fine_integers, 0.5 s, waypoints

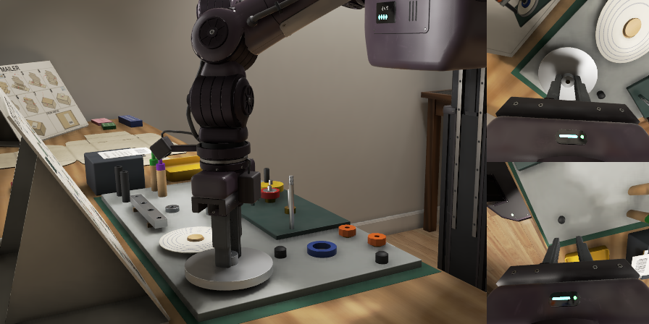R 394 -261 93, 0 0 -100, 98 -18 0, 32. L 588 219 46, 0 0 -100, -71 -71 0, 25. Base. Camera 862 902 342, -39 -89 -23, -91 41 -3
39443,-26136,9312,-24085,-20150,-53,3203,58845,21865,4591,-28994,12052,43,2490,0,0,0

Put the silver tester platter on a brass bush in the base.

39433,-26114,9321,-24084,-20150,-57,3203,56515,19785,9640,-29095,11857,-24,1352,28,-38,-4
